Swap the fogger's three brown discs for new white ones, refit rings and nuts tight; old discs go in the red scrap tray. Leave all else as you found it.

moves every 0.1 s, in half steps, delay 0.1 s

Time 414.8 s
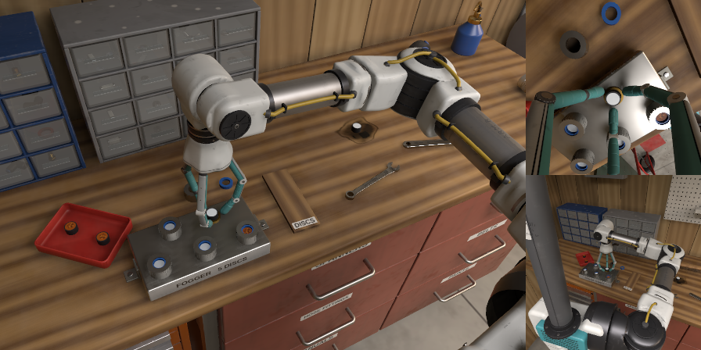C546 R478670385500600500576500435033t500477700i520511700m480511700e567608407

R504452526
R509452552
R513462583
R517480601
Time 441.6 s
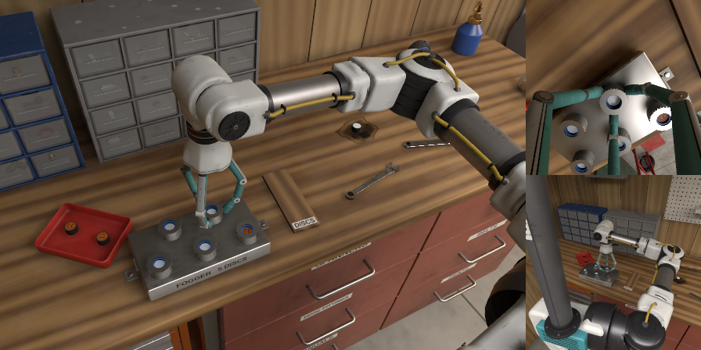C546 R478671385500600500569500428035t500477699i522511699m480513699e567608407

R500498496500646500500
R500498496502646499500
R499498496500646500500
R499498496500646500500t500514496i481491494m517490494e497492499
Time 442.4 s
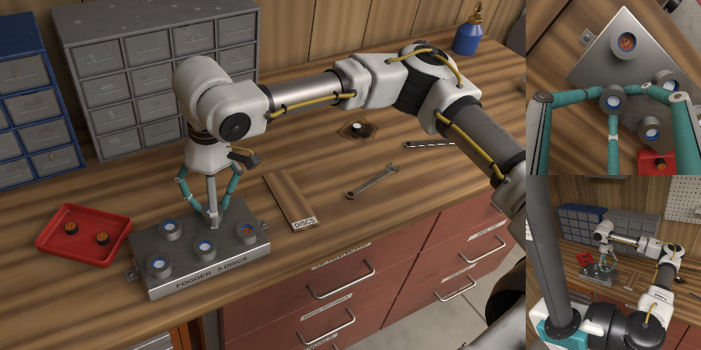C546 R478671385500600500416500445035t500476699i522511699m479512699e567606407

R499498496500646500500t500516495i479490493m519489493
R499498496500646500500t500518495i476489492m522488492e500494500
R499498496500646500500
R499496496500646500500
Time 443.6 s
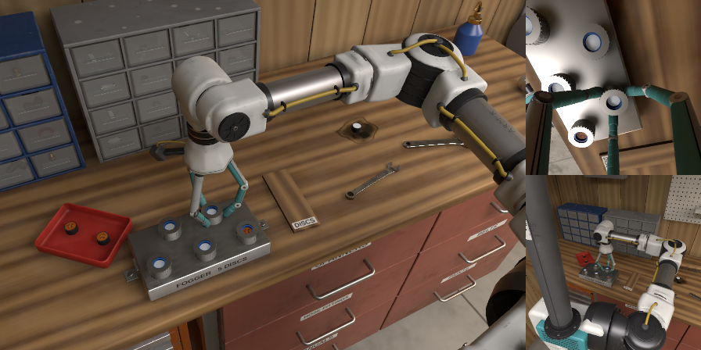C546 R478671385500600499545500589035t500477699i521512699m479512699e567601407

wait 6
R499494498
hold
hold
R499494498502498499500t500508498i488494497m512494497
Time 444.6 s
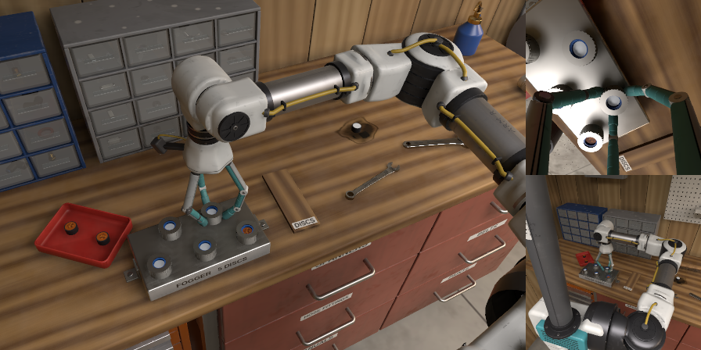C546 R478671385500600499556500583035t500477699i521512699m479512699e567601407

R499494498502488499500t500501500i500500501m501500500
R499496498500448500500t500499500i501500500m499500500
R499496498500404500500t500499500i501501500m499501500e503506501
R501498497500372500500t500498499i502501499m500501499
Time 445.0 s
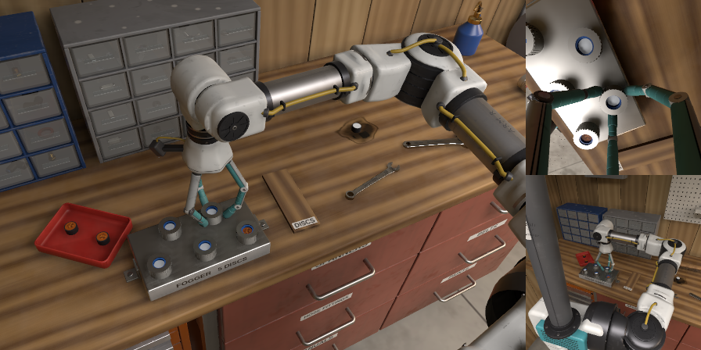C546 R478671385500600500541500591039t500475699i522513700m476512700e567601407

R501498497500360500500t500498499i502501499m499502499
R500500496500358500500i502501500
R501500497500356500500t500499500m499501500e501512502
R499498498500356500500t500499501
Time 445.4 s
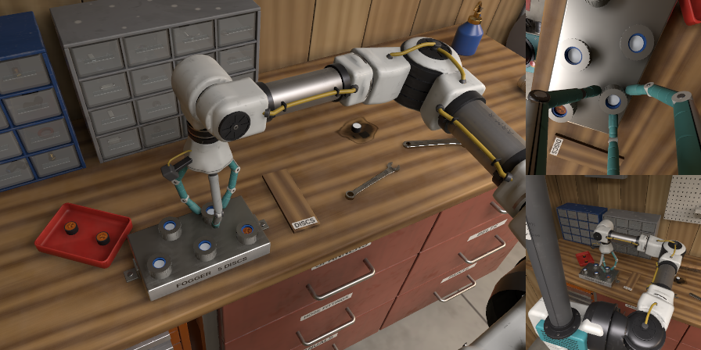C546 R478671385500600500460500592043t500473698i524514699m476514699e567603407

R499498498500356500500t500499501i501500500m499500501
R499498496500358500500t500499501e498508501
R499498496500358500500
R499498496500356500500
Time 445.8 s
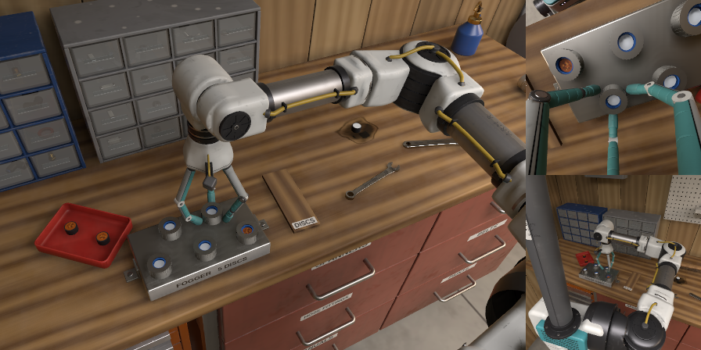C546 R478671385500600500404500529046t500471700i525514700m475514700e567605407

R500498496500356500500
R501498497500356500500e500508500
R501498497502358499500
R499498498502358499500
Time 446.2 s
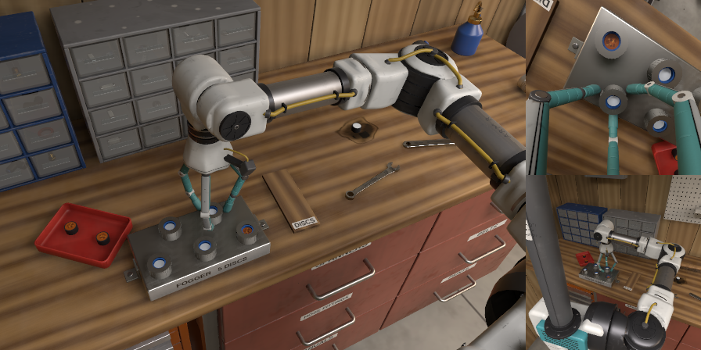C546 R478671385500600499416500446046t500471700i526514700m475514700e567606408

R499498496500356500500e500506500
R499498496500356500500
R499498496500356500500
R500498496500358500500
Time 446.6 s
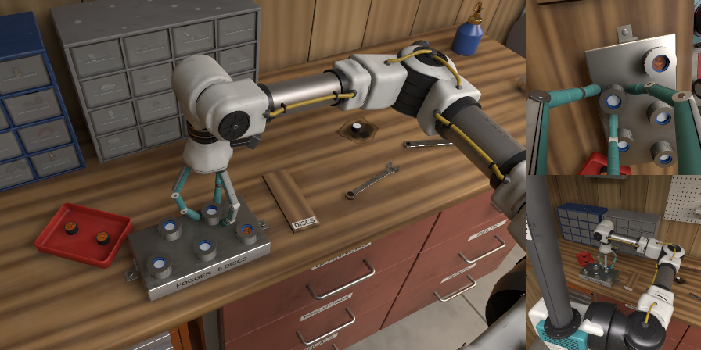C546 R478671385500600500487500401046t500471700i526514700m475514700e567607407

R499498498500358500500e500506500
R499498498500358500500
R499498498501364502500t500503500i497499500m503499500
R500498496501398502500t500506500i495498500m505498500
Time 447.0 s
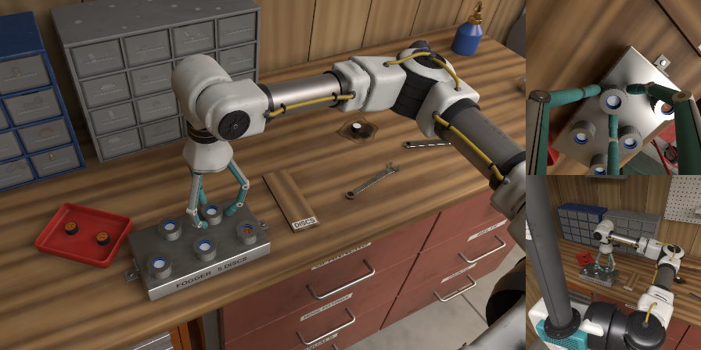C546 R478671385500600500566499425046t500471700i525514700m475514700e567608407

R499498498500438500500m505497500
R499498498502470499500t500501500i496497500m505497500
Rt500505498i495496498m507497498
Rt500512496i487491495m516493494
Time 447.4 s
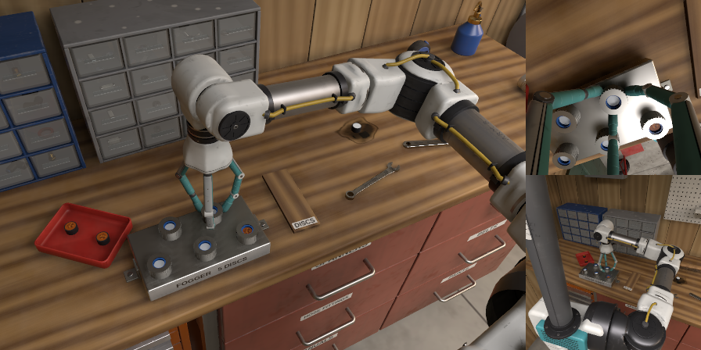C546 R478671385500600500589500455038t500475700i522513700m478512700e566609407

R501498497500510500500t500519494i479487492m523488491
R501496497500550500500i478486492m524487491e503494501
R501496497500596500500t500512497i485491495m517491495
R501496497500628500500m516490495
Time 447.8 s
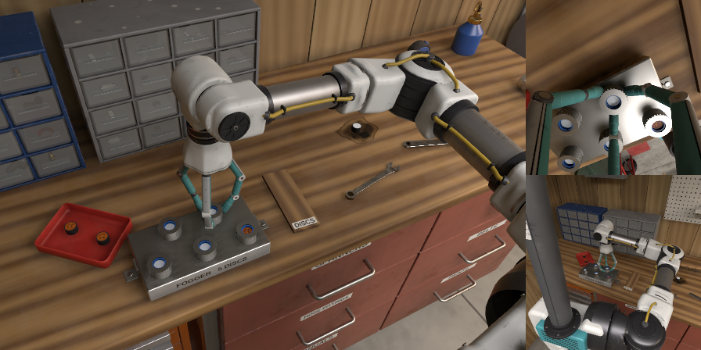C546 R478671385500600500582500442035t500477699i521512699m480513699e567609407

R501496497500642500500e503494501
R501496497500644500500
R499496496500646500500
R499498496500646500500e500494500
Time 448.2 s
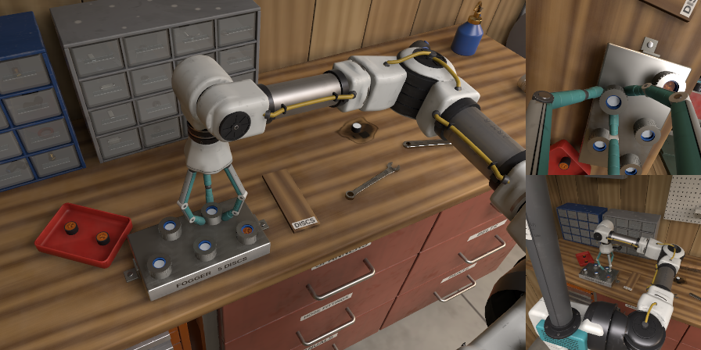C546 R478671385500600500512500401036t500476699i521512699m479513699e567608407

R499498496500646500500
R500496496500644500500
R500496496500644500500e500494500
R499496496500646500500i484493495m515489495
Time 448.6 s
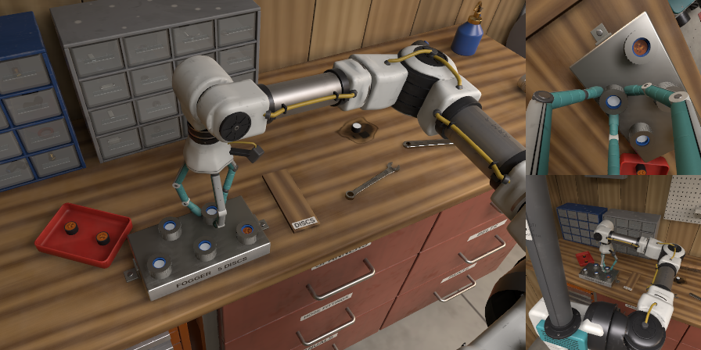C546 R478671385500600500431500428036t500476699i521512699m479513699e567607408

R499496496500646500500
R499498496500646500500e502490499
R499498498500644500500
R499496498500644500500
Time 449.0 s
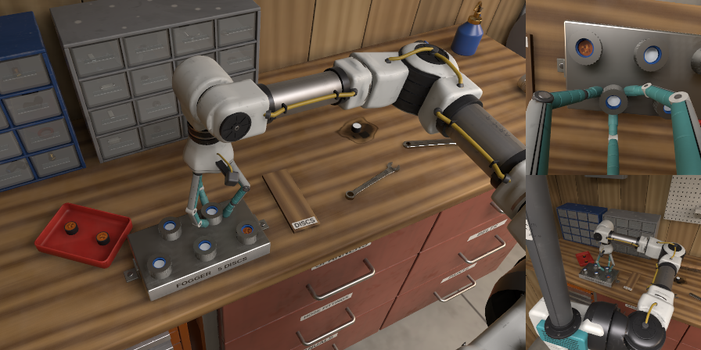C546 R478671385500600500400500507036t500476699i521512699m479512699e567606407

R499496498500646500500
R499496498500646500500e500492500
R499496496500642500500
R499496496500622500500
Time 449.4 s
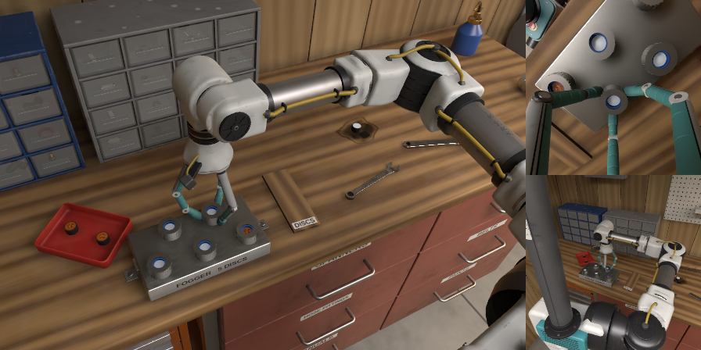C546 R478671385500600500441500581036t500476699i521512699m479512699e567604407

R499496498500600500500
R499496498500584500500e504492500
R499496498500576500500
R499496498500576500500t500514496i481492494m519489493
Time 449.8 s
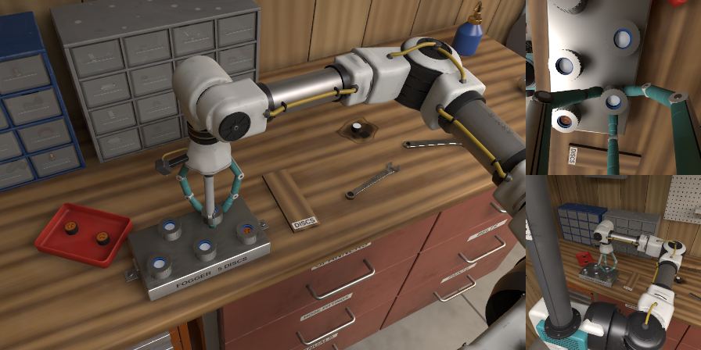C546 R478671385500600500498500600036t500476699i521512699m479512699e567603407

R499496498500576500500t500516495i479491493m521487492
R499496498502576499500t500518495i476491492m522485491
R499496498502570499500i475492492
R499496498502550499500t500517495i474493492m520483492
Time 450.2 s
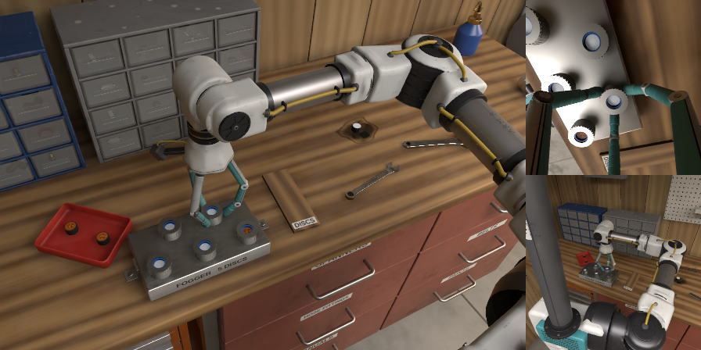C546 R478671385500600500542500591035t500477699i522510699m481514699e567602407

Ri474494492m520482491
Ri473495491m519480491
hold
Ri472497491
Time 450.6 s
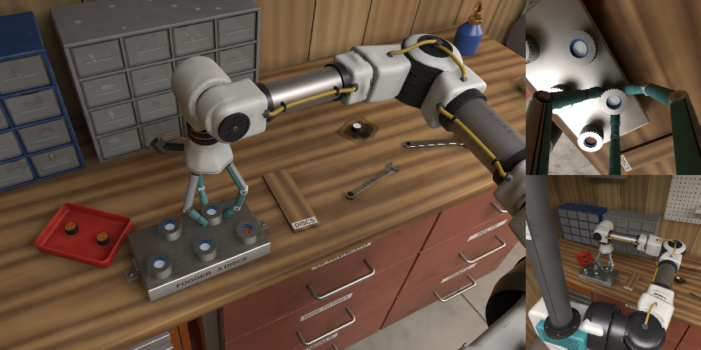C546 R478671385500600500556500583035t500477699i523509699m481514699e567602407

Rt500513496i481495494m515486494
Rt500504499i493499498m505495498
Rt500499500i501500500m499500500
Rt500499500i501501500m499501500
Rt500499500i501502500m499501500
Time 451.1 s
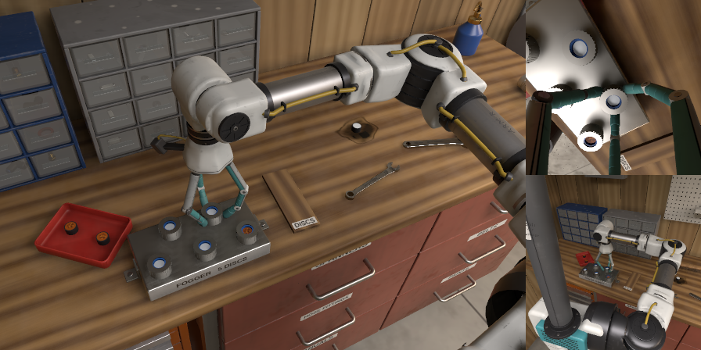C546 R478671385500600500556500583038t500475699i524509699m480515699e567602407

Rt500499500i501502500m498501500
Rt500497500i503502500m497502500
Ri502501500
Ri501501500m498501500
Rt500499500i500502500m498499500
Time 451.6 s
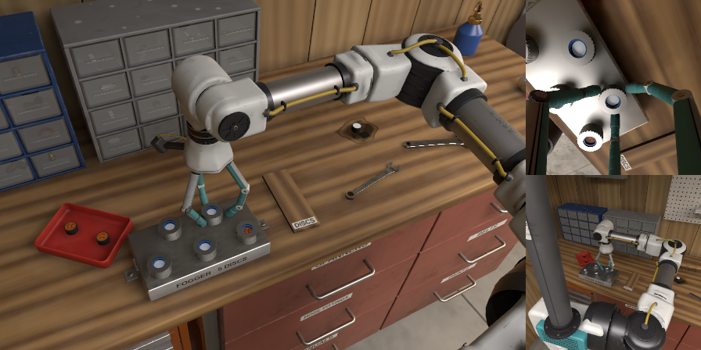C546 R478671385500600500556500583046t500471699i527512699m476517699e567601407

hold
Rt500499500i500502500m499498500
R499496496m499499500
R499490496i500501500
R499480496e502486499
R499470498
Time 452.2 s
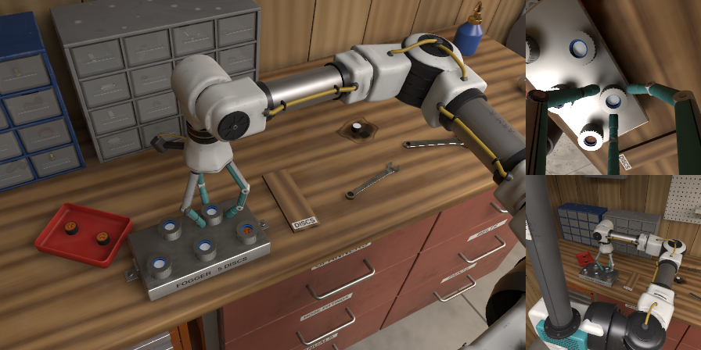C546 R478670385500600500556500583048t500470699i526515699m474515699e567601407

R499464498
R500472496
hold
hold
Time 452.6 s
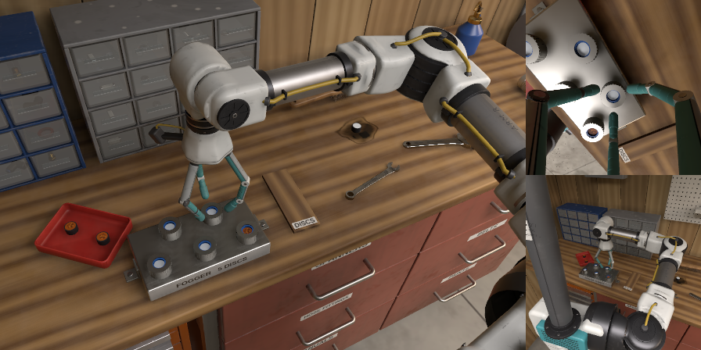C546 R478665385500600500556500583048t500470699i526515699m474515699e567598407

hold
R499498498
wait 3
R499500496
hold
hold
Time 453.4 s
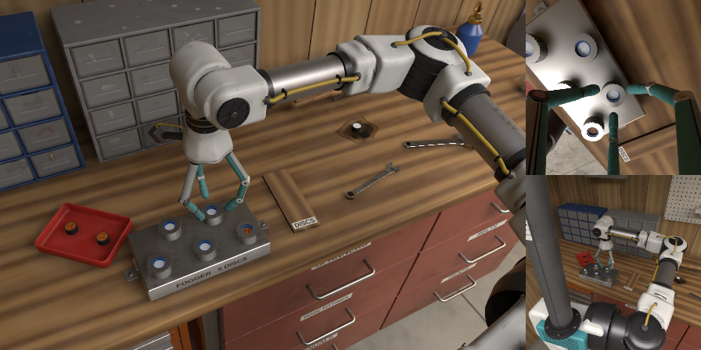C546 R478665385500600500556500583048t500470699i526515699m474515699e567598407

hold
R510486492500496500500
R523476482500492500500
R551472465501490502500
R573480450500488500500
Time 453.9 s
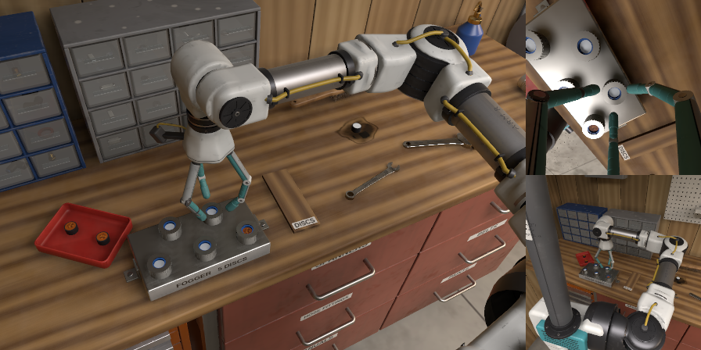C546 R480664384500600500554500584048t500470699i526515699m474515699e568597407

R581496448500486500500
R572510453500486500500
R549528466
R524542480499496498500
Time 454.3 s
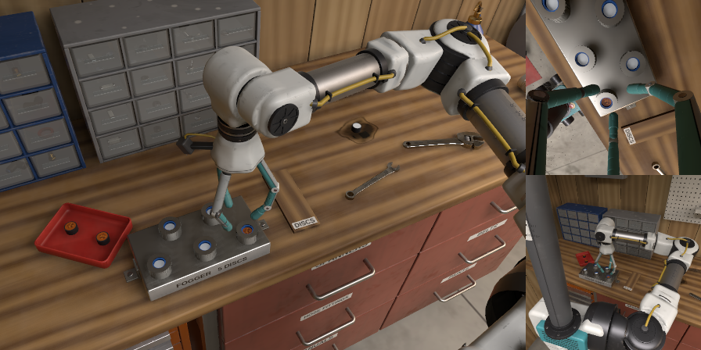C546 R492662377499600501548500588048t500470699i526515699m474515699e577596410

R507544491e506520504
R500538496499498498500
R500522496
hold
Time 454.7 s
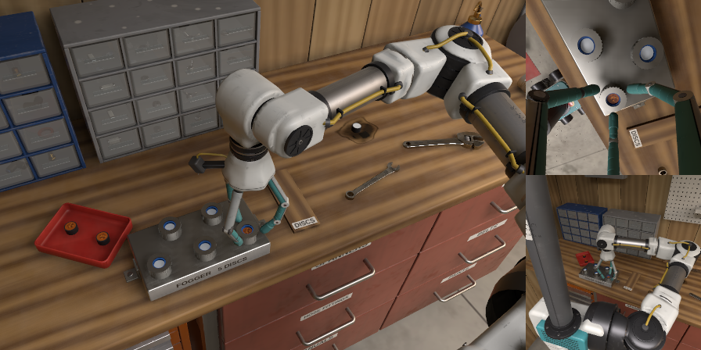C546 R495669374500600500546500589048t500470699i526515699m474515699e579600411

R499502498
hold
R499498498
Rt500502500i498499500m502498500
R499498498500502500500t500504500i496498500m504497500
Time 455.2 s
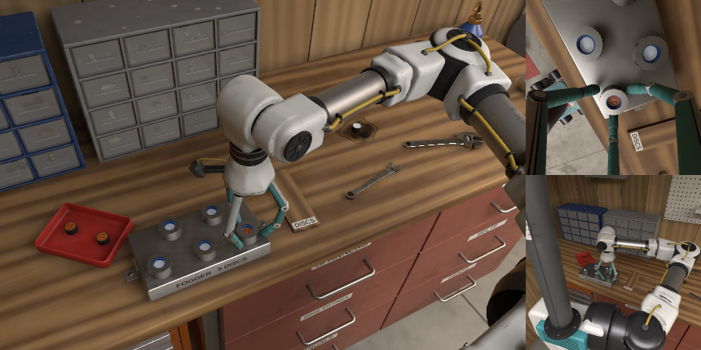C546 R496671374500600500545500589048t500470699i526515699m474515699e579600411

R499498498500504500500t500504500i496498500m504497500
Rt500504500i496498500m504498500
R499498498500504500500t500504500i496498500m501500500
R499498498500502500500t500499500i499500500
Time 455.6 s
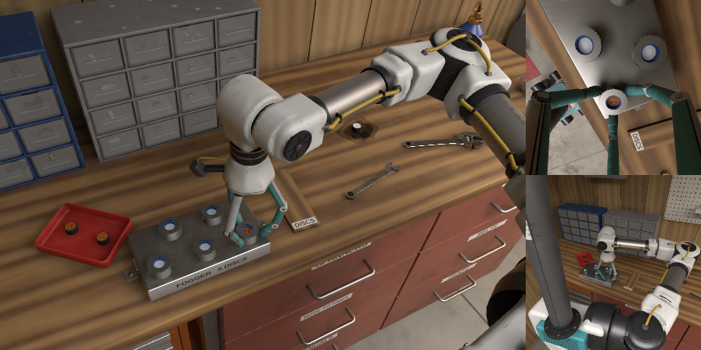C546 R496671374500600500547500588039t500475699i522512699m477513700e579601411

R499498498500500500500t500506498i492496497m510494497
R499498498500496500500t500512497i485492495m517490495
R499498496500492500500i485492495m517490494
R499498496500474500500t500511497
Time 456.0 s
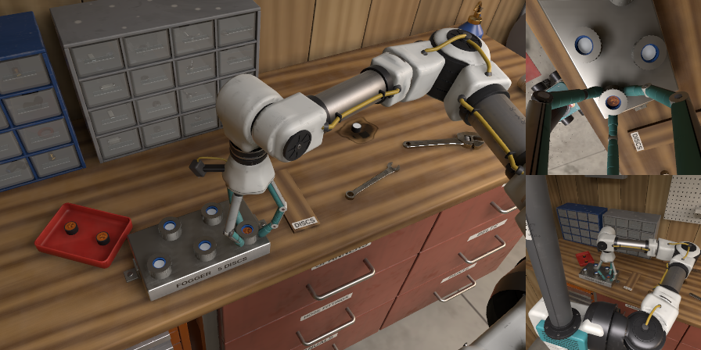C546 R496671374500600499546500589036t500476699i521512699m478512699e579601411

R499498496500454500500
R499498498500438500500t500512497i485490495m519492494
R501496497502432499500t500514496i484487494m523493493
R501496497501430502500t500516495i484483493m526493492
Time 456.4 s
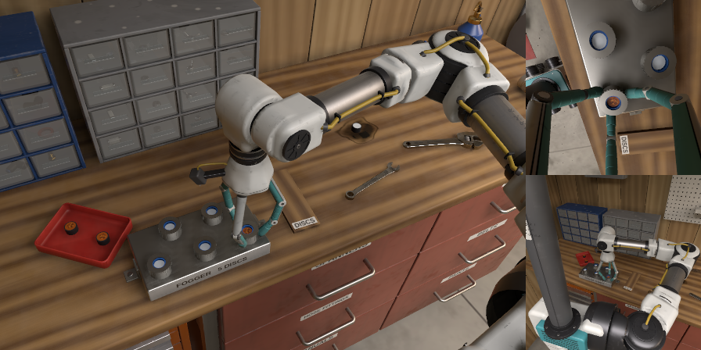C546 R495671374500600499521501598036t500476699i518515699m477509699e579602411

R499498498501430502500i484479493m526495492
R499498498500430500500t500516495i486476492m527498492
R499496498502426499500i487475492m528500492e500502500
R497496497502406499500i487474492
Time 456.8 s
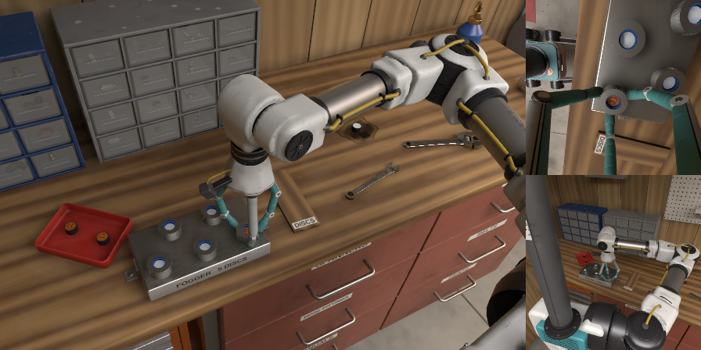C546 R496671374500600500480500598035t500476698i518516699m478507699e579603411

R497496497500382500500
R494498496500366500500i481480492m521494493
R493498494500360500500i479482492m518492494e501512502
R495498491500358500500e501510502
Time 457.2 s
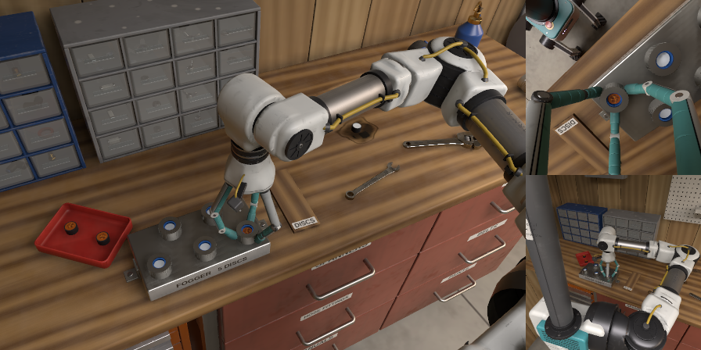C546 R496671375500600500422500562035t500476698i524511699m484512698e579605411

R496498491500358500500e503508501
R498498490500358500500
R498498490500358500500
R501498491499358498500
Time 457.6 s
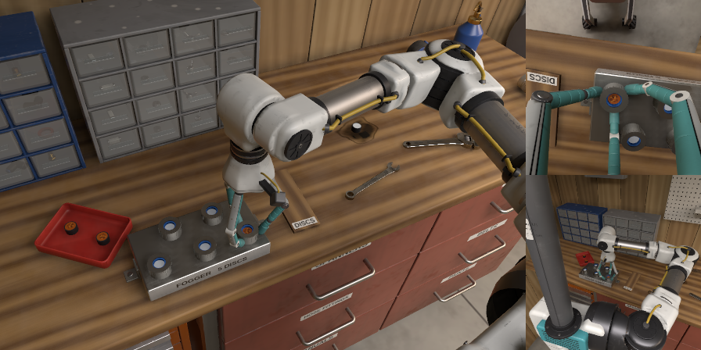C546 R495671375500600500402500482035t500476698i523512699m483512699e579606411

R501498491499358498500i479481491m518491493
R502498493499358498500
R503498492500358500500e503508501
R504498494500358500500
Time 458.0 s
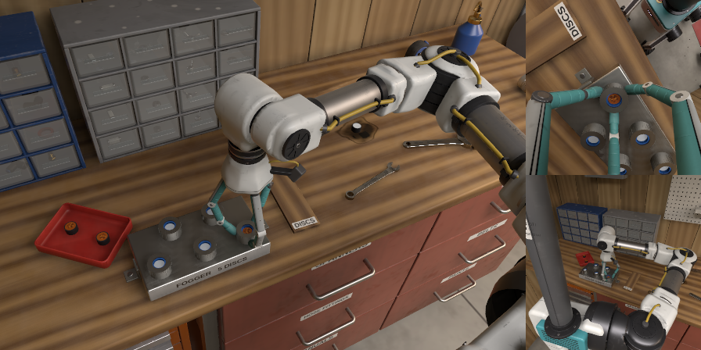C546 R495671375500600500449500414035t500476698i523512699m483511699e578609411

R505498496500358500500
R505498496502358499500
R506498498502358499500m517491494
R504498499502358499500e503506501
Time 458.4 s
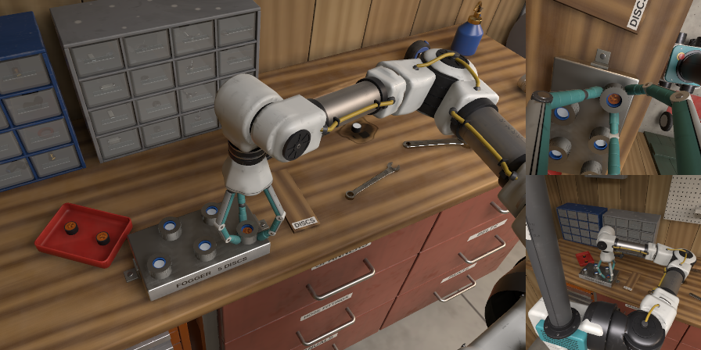C546 R495671374500600500532500405035t500476698i523512699m483511699e578610411

R504498500500358500500
R503498501500358500500
R503498501500358500500
R501498502502358499500e500506500
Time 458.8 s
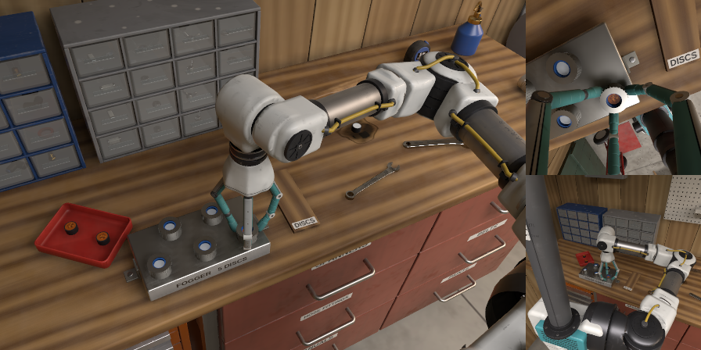C546 R495671374500600499592500462035t500476698i523512699m482511699e578611412

R499498503503366501500
R499498503501406502500t501517495m517492494
R499498503500452500500
hold
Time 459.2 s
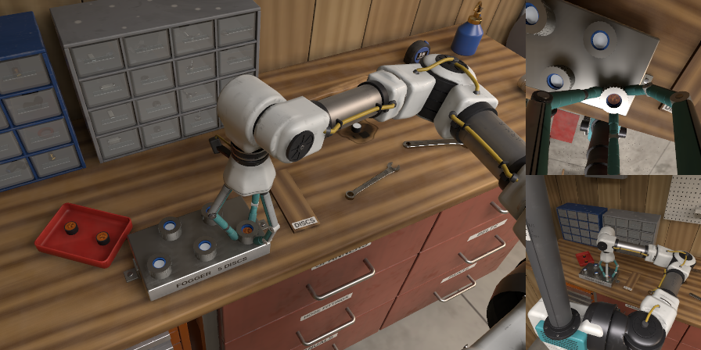C546 R496671374500600500595500531035t500476698i522512699m482511699e578613411

R496498501t501517495i479480491m516493495
hold
Rt501513497i484485494m512494496
R496498501501504502500t500504499i495495498m504498499
R496498501501514502500t500499500i501500500m500500499
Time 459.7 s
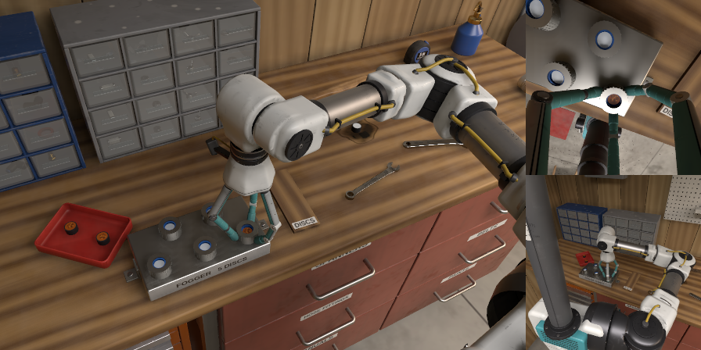C546 R496671374500600500594500534035t500476699i522513699m481511699e578613411

R498498501500552500500t500499500i502500500m500501500
R499498498500596500500t500498500i502500500m500500499
R499498496500626500500t500498500i502501500m500499500e503490501
R499498496502636499500
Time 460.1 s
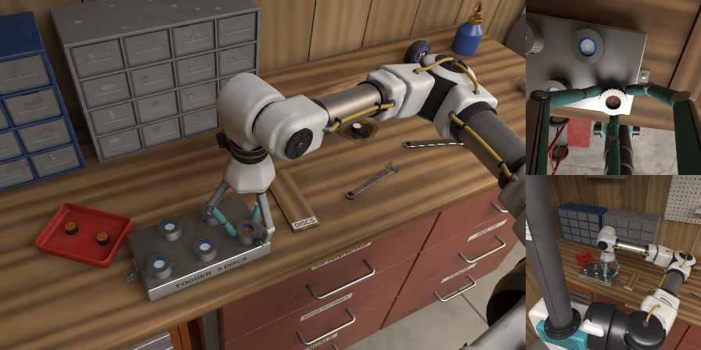C546 R496671374500600500600500499041t500473699i524513699m478514699e578613411

R499498496500638500500
R499498498500638500500t500501500
R499498498500638500500m501499499
R501498497500638500500e504490500
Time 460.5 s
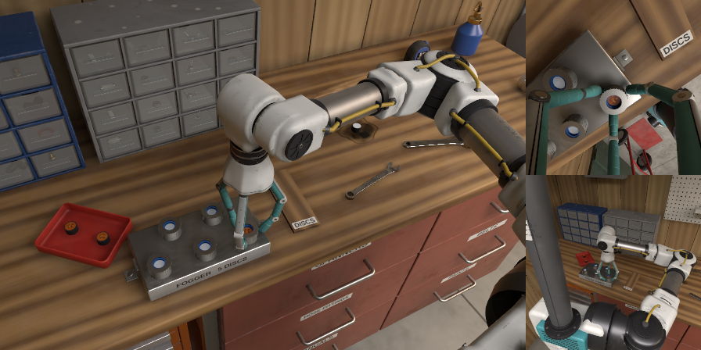C546 R495671374500600500567500425042t500473699i525514699m478513699e578611412

R499498496500638500500
R499498498500638500500
R499498498499638498500m501499500
R499498498499638498500e503492501
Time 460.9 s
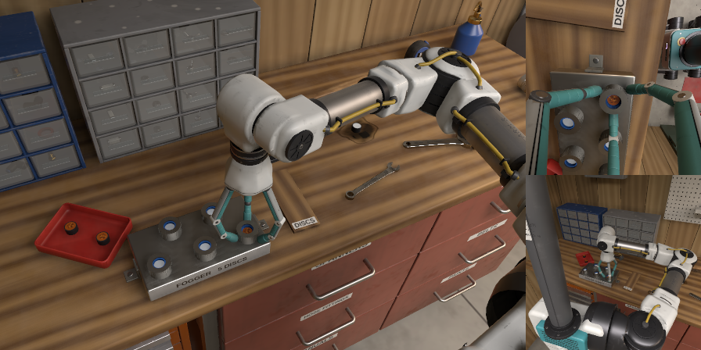C546 R495671374500600500490500401041t500473699i525514699m478513698e578609412

R500498496500640500500
R500498496500640500500
R501498497500638500500e504490500
R499498498500638500500
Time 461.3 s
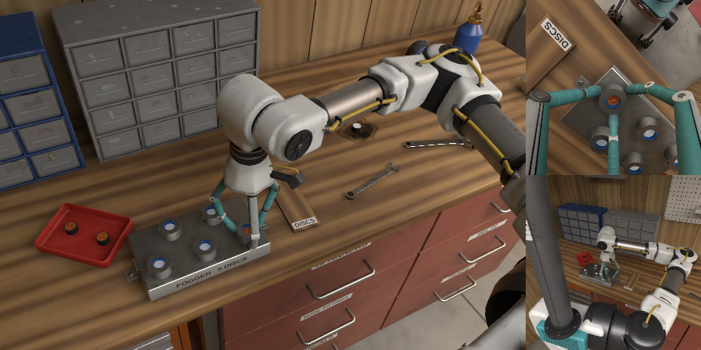C546 R495671374500600500419500441041t500473699i525514699m478513699e578608412

R499498498500638500500
R500498496500638500500
R500498496500638500500e504488500
R499498496500638500500
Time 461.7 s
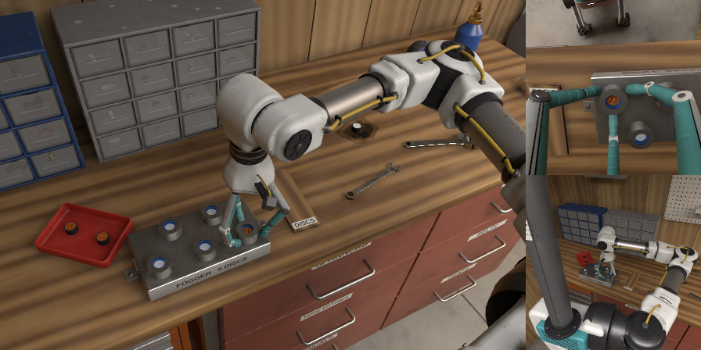C546 R495671374500600500402500521041t500473699i525514699m478513699e579606411

R499498498500640500500m501499500
R499498498500632500500t500501501i498500501m499500501
R501498497500600500500t500503501i496498501
R499498496500560500500t500504500i496498500m499500500
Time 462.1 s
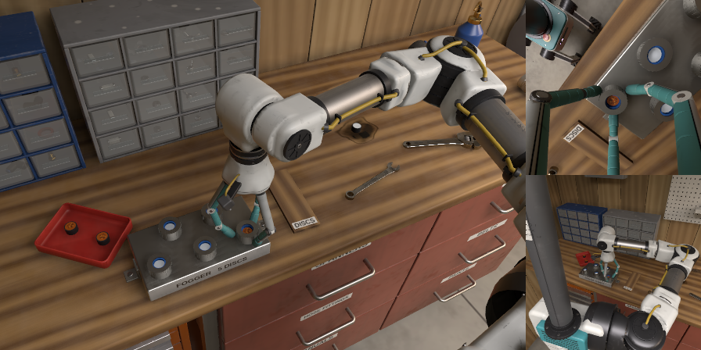C546 R495671374500600500448500585041t500474699i524514700m477514700e579604411

R499498496500528500500t500500499i495497500e504492500
R499498498500512500500t500504499i495497499m505497499
Rt500510498i488494497m512493497
R501498497500492500500t500515496i484492494m517490495
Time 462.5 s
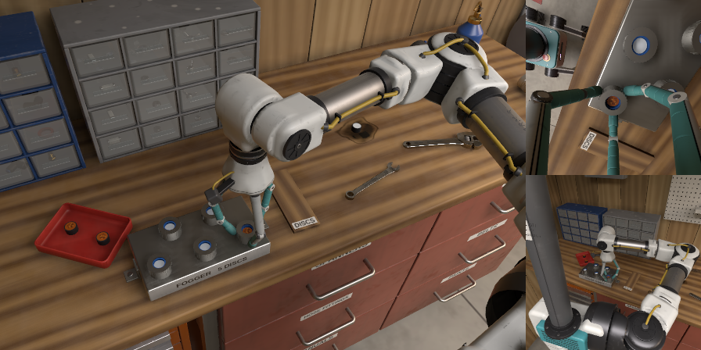C546 R495671374500600500465500594038t500475699i521512700m478513699e579603411

R499498498500450500500m515490495
R499498498500404500500i484491494
R499496498500374500500
R499496498501362502500i486490495m516492495
